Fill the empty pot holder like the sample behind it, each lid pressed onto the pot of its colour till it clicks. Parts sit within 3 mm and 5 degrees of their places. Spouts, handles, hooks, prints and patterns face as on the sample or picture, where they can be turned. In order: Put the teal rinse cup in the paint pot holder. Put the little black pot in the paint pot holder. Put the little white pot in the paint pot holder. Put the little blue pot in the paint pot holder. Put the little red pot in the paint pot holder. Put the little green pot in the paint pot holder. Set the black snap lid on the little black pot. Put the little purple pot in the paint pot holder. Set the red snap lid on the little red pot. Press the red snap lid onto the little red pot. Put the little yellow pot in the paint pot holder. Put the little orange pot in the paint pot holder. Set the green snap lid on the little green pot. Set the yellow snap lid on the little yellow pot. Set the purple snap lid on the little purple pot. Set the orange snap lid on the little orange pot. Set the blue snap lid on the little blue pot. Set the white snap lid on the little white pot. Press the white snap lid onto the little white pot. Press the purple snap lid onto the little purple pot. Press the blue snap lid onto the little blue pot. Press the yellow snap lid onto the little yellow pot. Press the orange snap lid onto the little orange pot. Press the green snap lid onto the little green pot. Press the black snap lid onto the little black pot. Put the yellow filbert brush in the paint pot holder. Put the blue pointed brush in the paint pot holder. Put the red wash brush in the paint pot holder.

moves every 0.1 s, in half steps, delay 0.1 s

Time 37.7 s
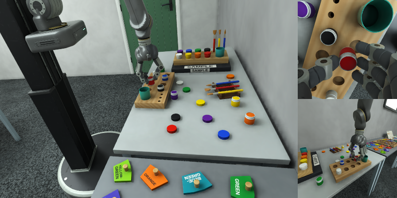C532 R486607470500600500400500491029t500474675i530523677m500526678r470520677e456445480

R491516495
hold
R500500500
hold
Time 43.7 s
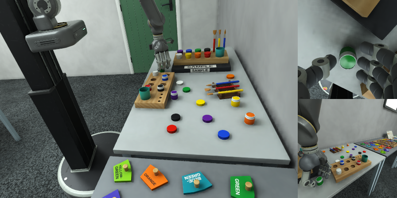C532 R506621540500600500533500406034t500470676i530528678m500527678r470528678e466466514

Rt500505500i500496500r500496500
Rt500502499i500501500m500499499r500499499
Rt500504498i500500499m500498499r500499499
Rt500507497i500499499m500496498r500498499
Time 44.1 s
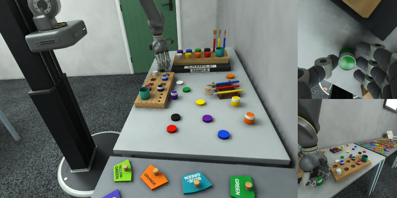C532 R506621540500600500533500406031t500472676i530525678m500526678r470524678e466466514

Rt500506498
Ri500498500m500494499
R501486497
R504470489500498500500m500493498r500499500
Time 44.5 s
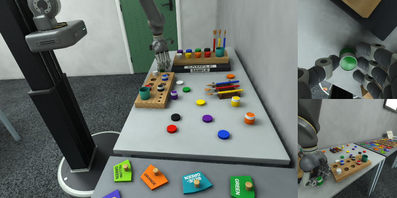C532 R506621540500600500533500406029t500474675i530524677m500527678r470522677e466465514

R513464467502486499500t500505499i500499500m500492498
R522466443500476500500r500499500
R533468425500470500500
R535472419501466502500i500499500r500499500e505490416
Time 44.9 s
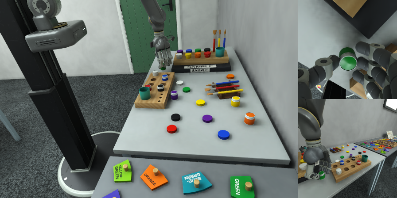C532 R510613531501600500545499411029t500474675i530523677m500527678r470522677e465459503

R529472416501466502500m500492498e501492413
R522472410500466500500e494486421
R509472410500466500500e488482426
R495472410500466500500e481478427
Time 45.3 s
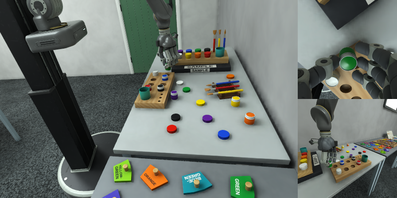C532 R516607512500600500567500426029t500474675i530522677m500527678r470521677e464456485

R483474411500466500500e476474430
R473476413500466500500e471472434
R464482418498466501500e468474437
R459492422498466501500e470482441
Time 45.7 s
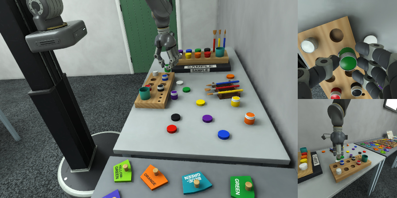C532 R511601492501600500585499447029t500474675i530522677m500527678r470521677e458450470

R465516435501472502500e485500454
R475538452501478502500e503520468
R486546475498488501500e515526484
R494538492e517524499
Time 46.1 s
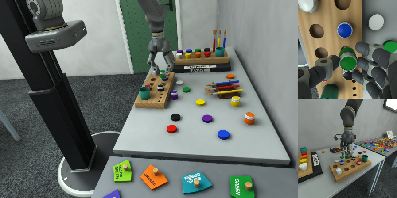C532 R504606479500600500594500465029t500474675i530522677m500527678r470521677e457453462

R499520498500500500500e511514504
R500506500
hold
hold
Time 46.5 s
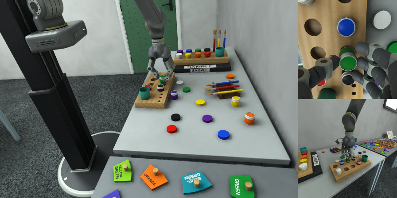C532 R504610479500600500594500465029t500474675i530522677m500527678r470521677e459455462

R498506501497500495500
R496510502495500489500
R496510502
R500512500
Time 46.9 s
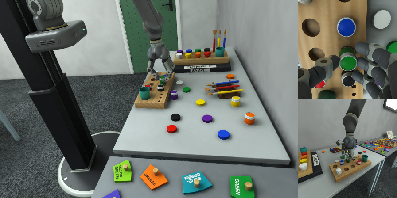C532 R504612479505600498594495465029t500474675i530522677m500527678r470521677e460454467

R501520497
R500524500t500504499m500493498
R499516503t500501500m500498500
R500506500t500499500i500501500m500501500r500501500
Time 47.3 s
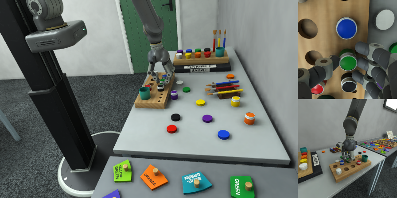C532 R504616479505600498594495465029t500474675i530522677m500527678r470521677e462457468

Rt500498500i500503500m500502500r500503500
Rt500497500i500504500m500503500r500504500
Rt500496500i500505500m500504500r500505500
Ri500504500m500503500r500505500
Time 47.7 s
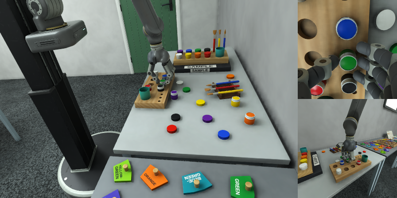C532 R504616479505600498594495465036t500471675i530525677m500530679r470524677e462457468

Rt500497500i500504500m500501499r500505500
Ri500503501r500504501
hold
R500498500t500499500
R500482500i500501500
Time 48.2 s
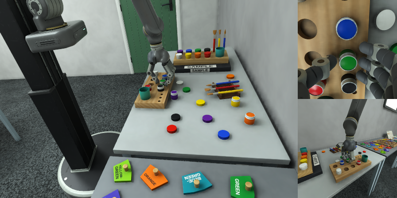C532 R504616479505600498594495465039t500468675i530530678m500531678r470530678e462457468

R500466496t500496500i500504500m500503500r500504500
R502462475500502500500
R506468446501504502500
R511480420501506502500t500498500
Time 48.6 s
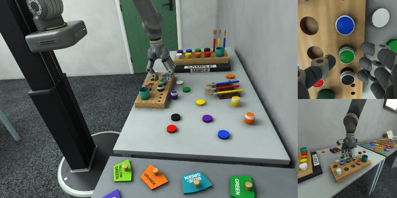C532 R504609475505600498593494464045t500465676i530533678m500533678r470533678e457452463

R513492401503506501500r500501500
R514502394503508501500e477524418
R514508394502508504500e480530423
R513510395502508504500e482534433
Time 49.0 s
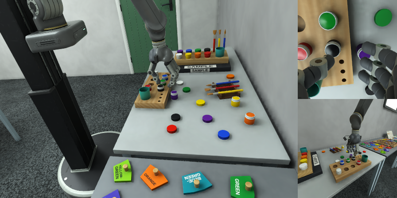C532 R507608453503600499591496459046t500464676i530534678m500534678r470534678e452457446

R514512398501508502500e483536440
R513516397500508500500
R513520397501508502500
R513524401501508502500
